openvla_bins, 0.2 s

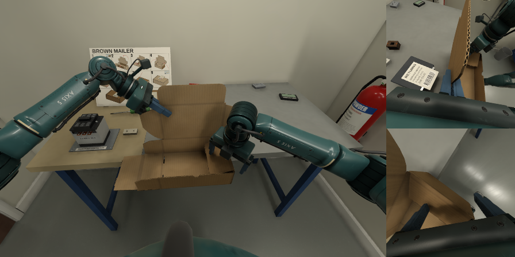R 113 107 549, -2 64 77, 80 47 -37, 108. L -84 -54 529, 74 46 49, 8 66 -75, 2. Base. Head -4 41. Camera 1354, 0 -76 -65

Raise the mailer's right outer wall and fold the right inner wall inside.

131 120 138 135 99 90 217 128 128 128 128 128 128 0 128 128 128 128 128
